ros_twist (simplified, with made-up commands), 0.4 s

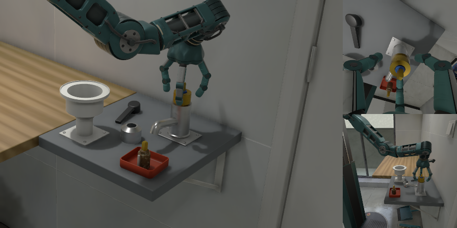R 583 9 1005, 0 0 -100, 13 -99 0, 81, tips 0 -53 153, 41 23 153, -40 23 153. Base. Camera -416 -964 1606, 64 64 -43, 73 -68 8

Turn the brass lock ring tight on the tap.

twist: {linear: {x: -0.001, y: -0.001, z: -0.010}, angular: {x: 0.01, y: 0.00, z: 0.43}}
gripper: {position: 0.045}
thumb: {thumb_x: 0.000, thumb_y: 0.038, thumb_z: 0.000}
index: {index_x: -0.033, index_y: -0.020, index_z: 0.000}
middle: {middle_x: 0.033, middle_y: -0.018, middle_z: 0.000}
cmd_vel: {linear: {x: 0.000, y: 0.000}, angular: {z: 0.000}}
